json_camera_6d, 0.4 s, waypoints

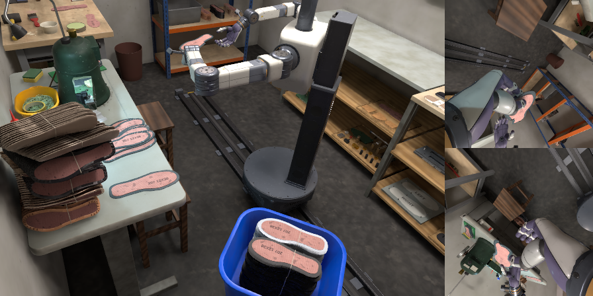R -25 -634 1933, -85 29 -44, -15 67 72, 47, tips 15 16 124, 21 78 126, 4 78 126, -13 78 122, -28 80 109. L -191 -512 1781, -9 -73 68, 18 -69 -71, 0, tips 16 -35 124, 21 -50 125, 5 -48 126, -13 -47 122, -28 -49 109. Base. Camera 1706, 6 -76 -65
{"right": {"position": [-0.025, -0.634, 1.933], "rotation": [-0.505, -0.680, 0.531, -0.146, 0.674, 0.724], "gripper": 0.047, "thumb": [0.015, 0.016, 0.124], "index": [0.021, 0.078, 0.126], "middle": [0.004, 0.078, 0.126], "ring": [-0.013, 0.078, 0.122], "little": [-0.028, 0.080, 0.109]}, "left": {"position": [-0.191, -0.512, 1.781], "rotation": [-0.980, -0.058, -0.188, 0.176, -0.686, -0.706], "gripper": 0.000, "thumb": [0.016, -0.035, 0.124], "index": [0.021, -0.050, 0.125], "middle": [0.005, -0.048, 0.126], "ring": [-0.013, -0.047, 0.122], "little": [-0.028, -0.049, 0.109]}, "base": [0.000, 0.000, 0.000]}

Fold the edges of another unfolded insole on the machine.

{"right": {"position": [-0.025, -0.634, 1.933], "rotation": [-0.505, -0.680, 0.531, -0.146, 0.674, 0.724], "gripper": 0.047, "thumb": [0.015, 0.016, 0.124], "index": [0.021, 0.078, 0.126], "middle": [0.004, 0.078, 0.126], "ring": [-0.013, 0.077, 0.122], "little": [-0.028, 0.080, 0.109]}, "left": {"position": [-0.191, -0.512, 1.780], "rotation": [-0.981, -0.058, -0.188, 0.176, -0.686, -0.707], "gripper": 0.000, "thumb": [0.017, -0.048, 0.120], "index": [0.020, -0.044, 0.123], "middle": [0.005, -0.042, 0.123], "ring": [-0.013, -0.047, 0.122], "little": [-0.028, -0.050, 0.109]}, "base": [0.000, 0.000, 0.000]}
